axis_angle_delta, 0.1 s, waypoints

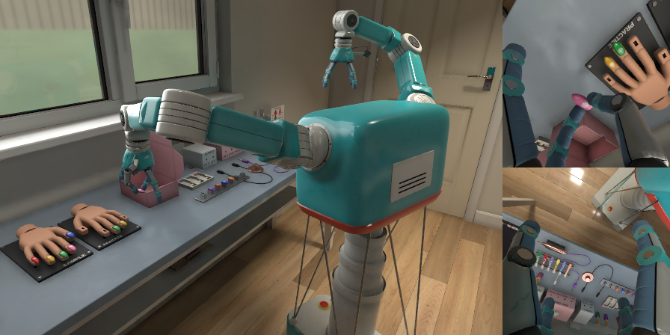R 328 -186 372, 0 0 -100, 0 100 0, 126, tips 0 -73 123, 72 0 123, 0 72 123, -72 0 123. L 355 584 134, 13 4 -99, -33 94 0, 8, tips 0 10 123, 84 0 116, 0 -11 123, -82 0 118. Base. Camera -557 834 560, 76 -53 -37, -57 -82 0

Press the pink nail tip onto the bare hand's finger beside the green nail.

right position: 0.0 0.0 0.0; rotation: -0.22 0.94 0.26 0.3
left position: -0.2 7.7 -3.8; rotation: 0.60 -0.52 0.61 0.6; gripper: 0.0; thumb: 0.0 -0.5 -0.3; index: 0.1 0.0 0.0; middle: 0.0 0.7 -0.4; ring: 0.0 0.0 0.0
base: 0.0 0.0 -0.1
